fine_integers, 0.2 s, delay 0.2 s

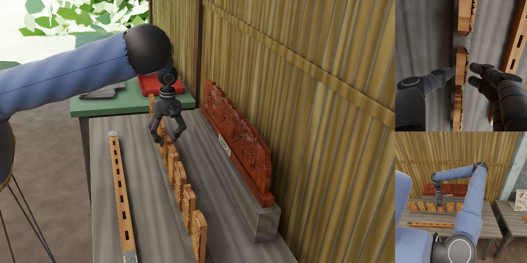R 730 -46 174, -1 -1 -100, -100 8 1, 31, tips 0 -27 175, 15 26 177, -15 26 177. Base. Camera 384 -1250 898, 32 82 -48, 94 -35 4
73017,-4566,17366,21258,-23001,-30,3060,0,-2729,17532,1517,2581,17737,-1517,2581,17737,0,0,0

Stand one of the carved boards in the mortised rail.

73071,-4636,16120,21291,-23045,-20,1976,0,-2316,17642,1517,1858,17750,-1517,1859,17750,-5,-3,2
